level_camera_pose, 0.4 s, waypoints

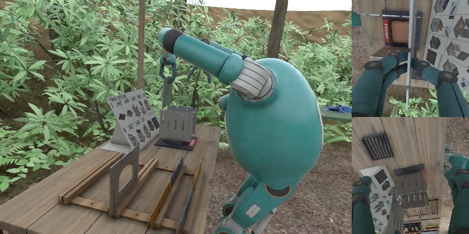R 158 105 1404, -8 98 -18, 91 0 -41, 126, tips 0 -75 146, 12 74 147, -12 74 147. L -34 106 1161, 8 100 -2, -97 8 24, 0, tips 0 7 144, 12 -7 146, -12 -7 146. Base. Camera 448, 2 25 97, 100 -6 0
R539526601492598482591500459126t500500500i500500500m500500500 L491526540508600498403508524000t500500500i500500500m500500500 B500500500

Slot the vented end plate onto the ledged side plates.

R540526601 L492555539508600498403508524000t500479488i500517491m500519490
